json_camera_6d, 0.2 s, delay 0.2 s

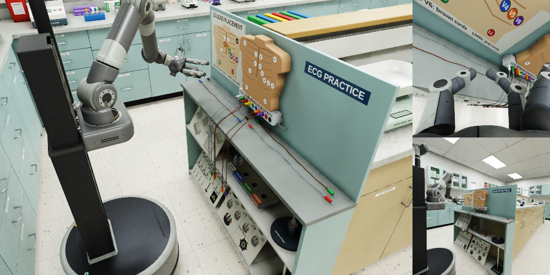R -40 -345 1676, 88 33 35, 37 -2 -93, 20, tips 0 -23 175, 30 125 157, 0 21 178, -30 124 158. Base. Camera 1580, -2 -83 -56
{"arm": {"position": [-0.040, -0.345, 1.676], "rotation": [0.299, -0.944, 0.142, 0.373, -0.021, -0.928], "gripper": 0.020, "thumb": [0.000, -0.023, 0.175], "index": [0.030, 0.125, 0.157], "middle": [0.000, 0.021, 0.178], "ring": [-0.030, 0.124, 0.158]}, "base": [0.000, 0.000, 0.000]}

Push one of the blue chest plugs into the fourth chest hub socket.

{"arm": {"position": [-0.074, -0.364, 1.768], "rotation": [0.427, -0.904, 0.021, 0.427, 0.181, -0.886], "gripper": 0.021, "thumb": [0.000, -0.022, 0.175], "index": [0.030, 0.125, 0.157], "middle": [0.000, 0.020, 0.178], "ring": [-0.030, 0.125, 0.157]}, "base": [0.000, 0.000, 0.000]}
